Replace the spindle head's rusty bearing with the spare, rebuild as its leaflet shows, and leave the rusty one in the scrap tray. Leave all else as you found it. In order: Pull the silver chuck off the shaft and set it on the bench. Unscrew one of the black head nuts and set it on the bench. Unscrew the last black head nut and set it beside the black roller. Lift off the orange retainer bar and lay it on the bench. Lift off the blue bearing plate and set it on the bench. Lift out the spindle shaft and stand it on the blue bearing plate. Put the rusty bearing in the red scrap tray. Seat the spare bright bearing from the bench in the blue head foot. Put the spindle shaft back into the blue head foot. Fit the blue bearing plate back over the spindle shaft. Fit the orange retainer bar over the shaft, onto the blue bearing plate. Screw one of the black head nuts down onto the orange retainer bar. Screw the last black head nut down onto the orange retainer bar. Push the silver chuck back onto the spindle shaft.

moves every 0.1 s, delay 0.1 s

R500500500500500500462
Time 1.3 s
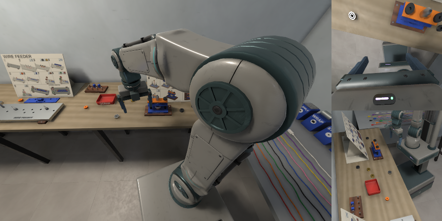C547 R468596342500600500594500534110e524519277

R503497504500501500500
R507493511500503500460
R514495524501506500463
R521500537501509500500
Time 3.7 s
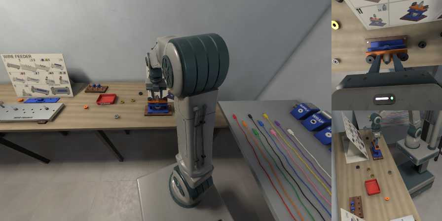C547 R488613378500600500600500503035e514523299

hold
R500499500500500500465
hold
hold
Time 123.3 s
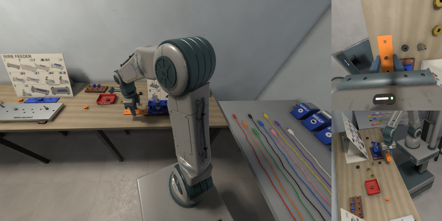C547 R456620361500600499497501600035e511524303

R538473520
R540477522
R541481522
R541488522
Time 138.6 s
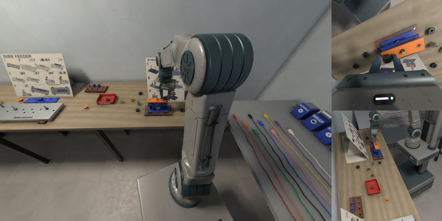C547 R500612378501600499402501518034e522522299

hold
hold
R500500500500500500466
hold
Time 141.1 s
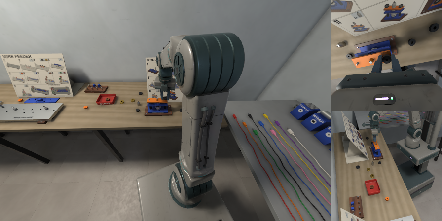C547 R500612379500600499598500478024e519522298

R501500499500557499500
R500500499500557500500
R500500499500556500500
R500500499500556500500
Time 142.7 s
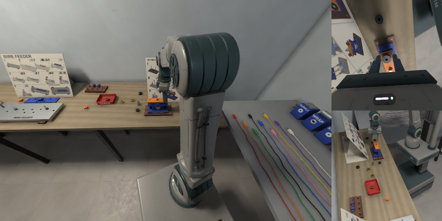C547 R500612379500600499494499400034e517522298

R500499500500444500500
R500500500500444500500
R501500500500444500500
R500500500500444500500
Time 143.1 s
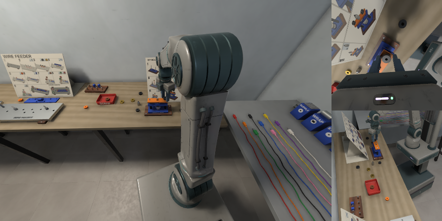C547 R500612378501600500570499429034e518522298

R500500500499444500500
R500500500499444500500
R500500500500444500500
R500500500500445500500
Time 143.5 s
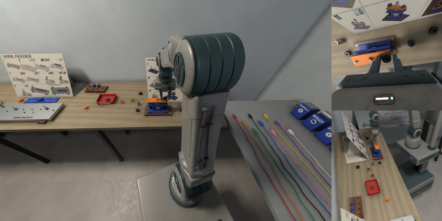C547 R500612378500600499600500505034e519522298

R500500500500444500500
R500500501500444500500
R500499500500444500500
R500500500499444500500
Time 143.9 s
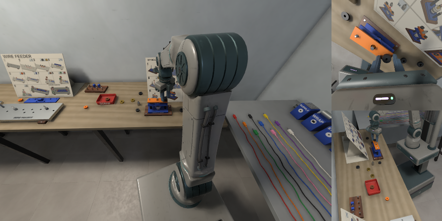C547 R500612378500600500563500577034e520522299

R500500500500444500500
R500500500500445500500
R500500499500444500500
R500500500500444500500
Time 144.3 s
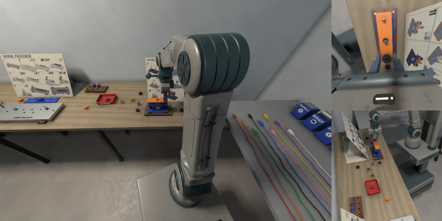C547 R500612378500600499485501599034e521522299

R500500500500444500500
R500500500500444500500
R500500500500444500500
R500500500500446500500
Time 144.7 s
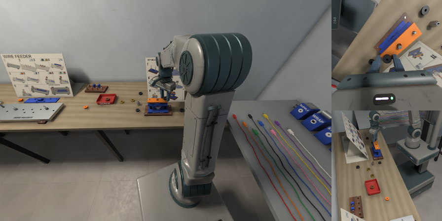C547 R500612378500600499416501555034e522522299

R501500500500463500500
R500500500500485500500
hold
R500500500500500500465
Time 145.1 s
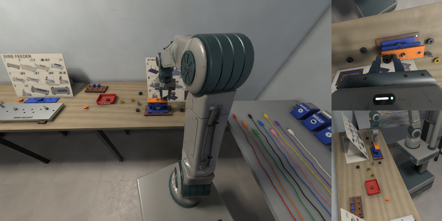C547 R500612378500600500400500504034e522522299

hold
hold
hold
R501500500500502500500
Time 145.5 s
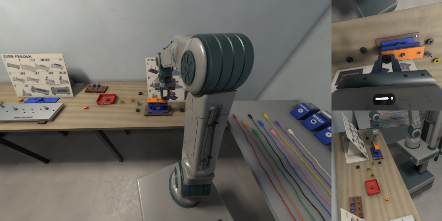C547 R500612378500600500400500504024e522522299

R501500500500519500500
R501500500500541500500
R501500500500553500500
R501500500500556500500
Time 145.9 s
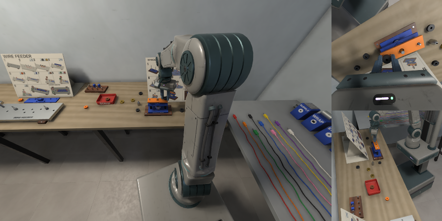C547 R500612378501600499409501542024e522522299

R501500500500557500500
R501500500500557500500
R501500500501557500500
R501500500501557500500
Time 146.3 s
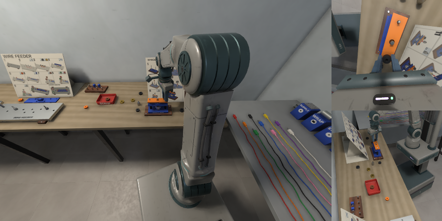C547 R500612378501600499470501596024e521522299

R502500499500556500500
R502500499500556500500
R502500499500557500500
R502500499500557500500
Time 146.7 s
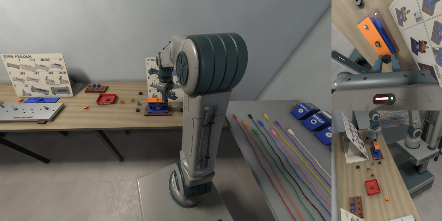C547 R500612379500600499551501586024e520522299

R501500499500557499500
R501500498500557499500
R501500498500556500500
R501500498500556500500
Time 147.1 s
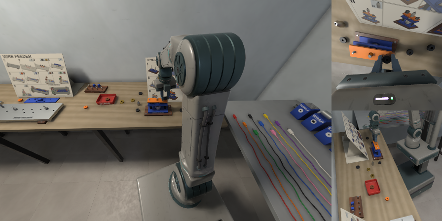C547 R500612379500600499598500519024e519522299

R501500498500557500500
R501500498500557500500
R501500498499556500500
R500500498499556500500
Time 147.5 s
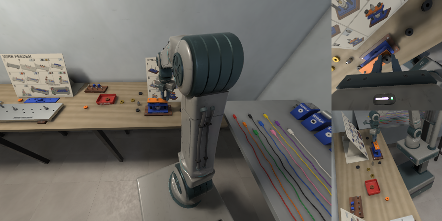C547 R500612379500600500580500440024e518522298

R500500498500557500500
R500500499500557500500
R500500499500557500500
R500500499500555500500
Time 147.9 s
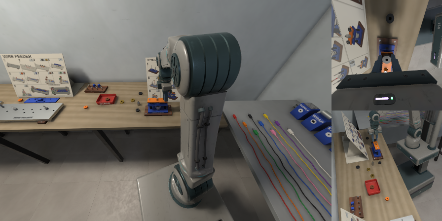C547 R500612379500600500509500400024e517522298

R500500499500537500500
R500500499500515500500
hold
hold
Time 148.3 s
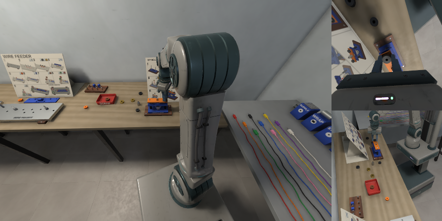C547 R500612378500600500465500406024e517522298

R500500500500500500510
hold
R500500500500498500500
R500500500500480500500
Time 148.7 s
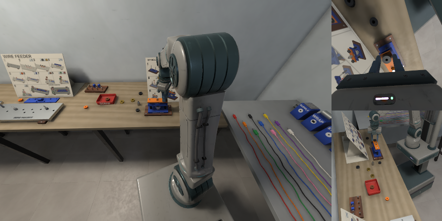C547 R500612379500600499465500406034e517522298

R500499500500459500500
R500499500500447500500
R500500500500444500500
R500500500500444500500
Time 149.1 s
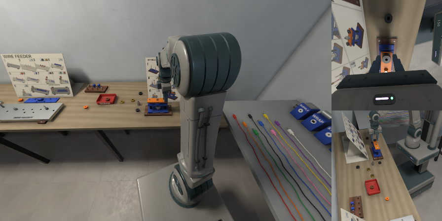C547 R500612378500600500526499403034e517522298

R500500500499444500500
R500500500499444500500
R500500500500444500500
R500500500500445500500
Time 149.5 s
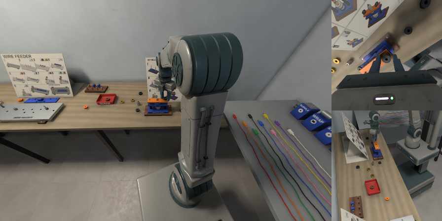C547 R500612378500600499589499454034e518522298

R500500500500444500500
R500500500500444500500
R500500500500444500500
R500500500499444500500
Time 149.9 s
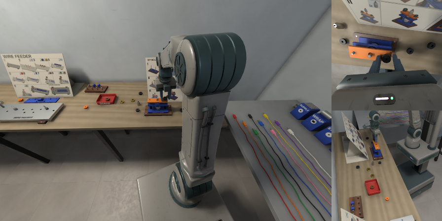C547 R500612378500600500594500535034e519522298

R500500500499444500500
R500500500500444500500
R500500500500445500500
R500500500500445500500
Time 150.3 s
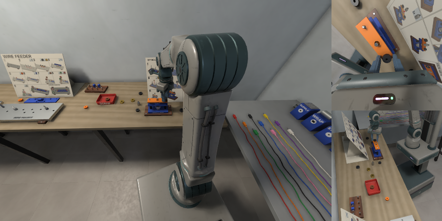C547 R500612378500600499536501593034e520522299

R500500500500444500500
R500500500500444500500
R501500500500444500500
R500500500500444500500
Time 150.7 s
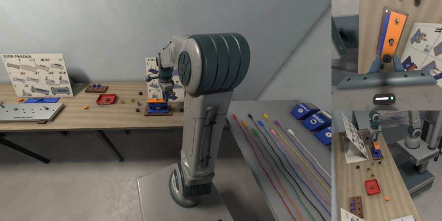C547 R500612378501600499455501589034e521522299

R500499500500444500500
R500500500500444500500
R500500500499446500500
R500500500499463500500
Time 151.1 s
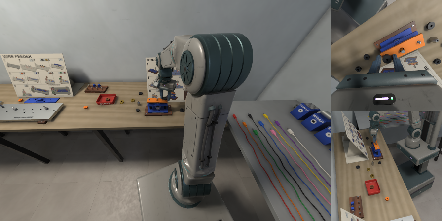C547 R500612378501600500404501527034e522522299

R500500500500485500500
hold
R500500500500500500466
hold
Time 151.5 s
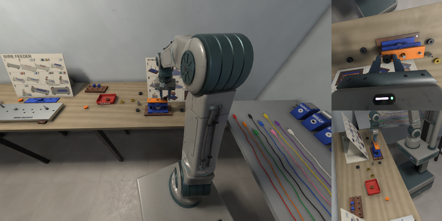C547 R500612378501600499400501504029e522522299

hold
hold
R501500500500502500500
R501500500500519500500
R501500500500541500500
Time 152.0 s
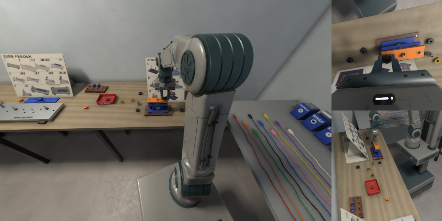C547 R500612378501600499400501508024e523522299

R501500500501553500500
R501500500501556500500
R501500500500557500500
R501500500500557500500
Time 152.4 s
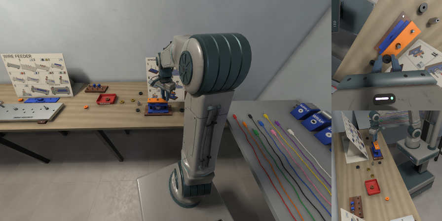C547 R500612378500600499434501575024e522522299

R501500500501557500500
R501500500501557500500
R501500499500557500500
R502500499500556500500
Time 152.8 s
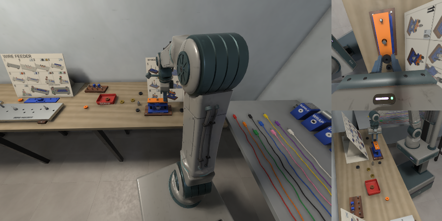C547 R500612379500600499512501599024e521522299

R502500499500556499500
R502500499500557499500
R501500499500557499500
R501500498500557499500
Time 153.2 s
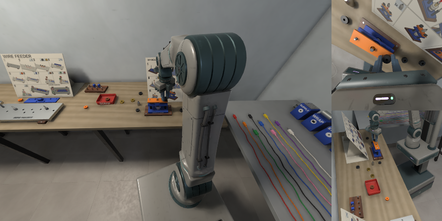C547 R500612379500600499582501558024e520522299

R501500498500557499500
R501500498500557499500
R501500498500556499500
R501500498500556499500
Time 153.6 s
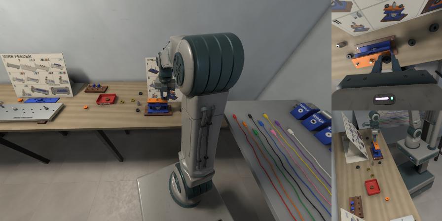C547 R500613379500600500598500478024e519522299

R501500498500557500500
R500500498500557500500
R500500498500557500500
R500500499500556500500
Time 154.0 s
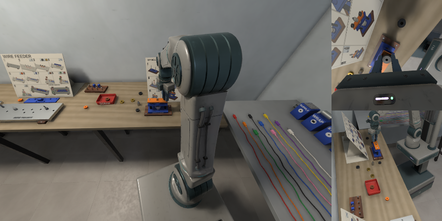C547 R500613379500600500549499413024e518522298

R500500499500556500500
R500500499500555500500
R500500499500538500500
hold
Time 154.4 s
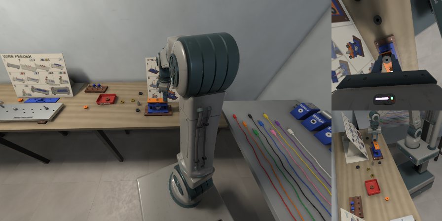C547 R500613379500600499472500404024e517522298

R500500499500503500500
hold
hold
R500500500500499500510
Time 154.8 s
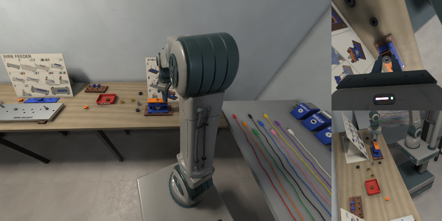C547 R500613378500600499465500406024e517522298

hold
hold
R500500500500500500500
R500500500500499500500
R500500500500481500500
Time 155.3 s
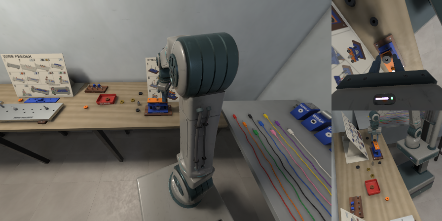C547 R500613378500600499466499406034e517522298

R500499500500459500500
R500499500500447500500
R500500500500445500500
R500500500500444500500
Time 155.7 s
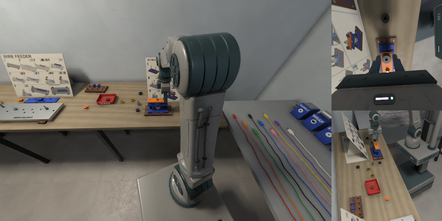C547 R500612378501600499515499401034e517522298

R500500500499444500500
R500500500499444500500
R500500500500444500500
R500500500500444500500
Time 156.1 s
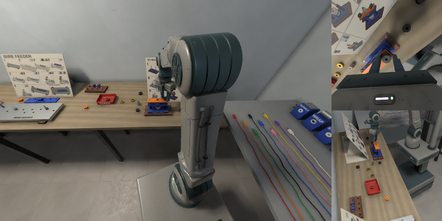C547 R500613378500600499584499445034e518522299

R500500500500444500500
R500500500500444500500
R500500499500444500500
R500500500499445500500
